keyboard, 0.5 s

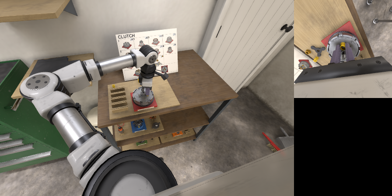R 4 484 444, 0 100 0, -9 0 -100, 16. Camera 582, 0 77 64, 100 0 0

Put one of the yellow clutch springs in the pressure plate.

> z15
